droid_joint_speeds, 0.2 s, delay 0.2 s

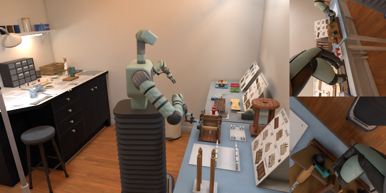R joints 41 30 -71 119 61 -133 -32, 385 -108 94, 90 -28 -33, -32 8 -94, 0, tips 18 37 68, 15 39 104, 5 37 62. L joints -27 37 56 123 130 -109 -54, 234 485 222, 50 18 -85, -37 93 -3, 23, tips 13 -22 105, 20 -57 106, 6 -57 105. Torso joints 338. Base. Camera 236 -1624 818, -13 94 -33, 99 11 -6

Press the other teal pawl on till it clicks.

[0.11, -0.38, -0.05, -0.25, -0.38, 0.47, 0.02, 1.00, 0.000, 0.000, 0.000, 0.000, 0.000, 0.000, 0.000, 0.000, 0.000, 0.00, 0.00, 0.00, 0.00, 0.00, 0.00, 0.00, 0.72, 0.000, 0.000, 0.000, 0.000, 0.000, 0.000, 0.000, 0.000, 0.000, 0.000, 0.000, 0.000, 0.00]
